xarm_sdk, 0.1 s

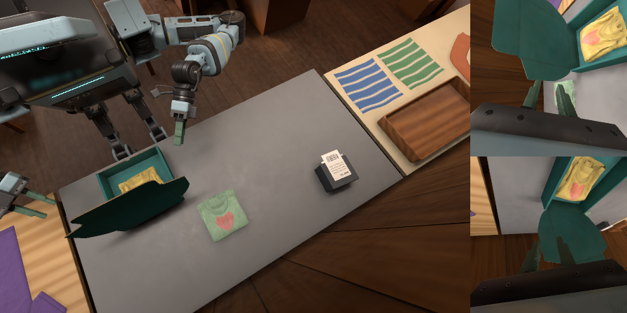R 491 -218 265, 57 45 -69, -55 83 9, 31. L 489 204 282, 68 -54 -49, -45 22 -86, 31. Base. Camera 822 201 956, -28 19 -94, 49 87 2
right.set_servo_cartesian([490.6, -217.8, 265.1, 172.9, 46.3, -151.5])
right.set_gripper_position(243)
left.set_servo_cartesian([488.9, 204.4, 281.9, -119.7, -5.4, -125.7])
left.set_gripper_position(237)
base.move(0.0, 0.0, 0.0)

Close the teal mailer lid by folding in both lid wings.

right.set_servo_cartesian([493.6, -223.4, 272.4, 173.1, 47.6, -149.5])
left.set_servo_cartesian([491.6, 210.4, 290.1, -117.5, -7.9, -123.8])
base.move(0.0, 0.1, 0.0)
